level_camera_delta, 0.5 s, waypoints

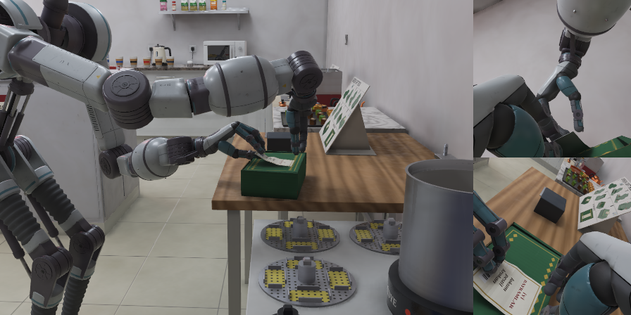R 172 310 1340, 0 100 -1, 21 1 98, 16, tips 21 40 153, 30 76 155, 6 76 154. L 61 332 1376, 88 42 -23, -43 90 -1, 0, tips 22 -49 152, 30 -64 155, 6 -65 154. Base. Camera 492, 0 25 97, 100 1 0

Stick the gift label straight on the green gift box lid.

R471538514501499500499t499501499i500500500m500500500 L500500499500500500501t501491497i499507497m500503498 B500500500
